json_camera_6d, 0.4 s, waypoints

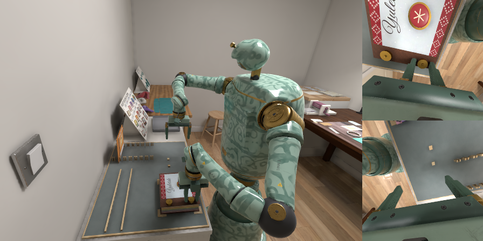R -19 90 1016, -6 91 42, -99 0 -13, 110. L 42 313 734, -5 91 42, 99 -1 14, 34. Base. Camera 1462, 5 -91 -42
{"right": {"position": [-0.019, 0.090, 1.016], "rotation": [0.119, 0.419, -0.900, -0.991, 0.000, -0.131], "gripper": 0.110}, "left": {"position": [0.042, 0.313, 0.734], "rotation": [-0.136, -0.419, 0.898, 0.990, -0.014, 0.143], "gripper": 0.034}, "base": [0.000, 0.000, 0.000]}

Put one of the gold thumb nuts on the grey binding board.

{"right": {"position": [-0.019, 0.090, 1.016], "rotation": [0.119, 0.420, -0.900, -0.991, 0.000, -0.131], "gripper": 0.110}, "left": {"position": [0.042, 0.313, 0.735], "rotation": [0.634, -0.295, 0.715, 0.772, 0.299, -0.561], "gripper": 0.034}, "base": [0.000, 0.000, 0.000]}
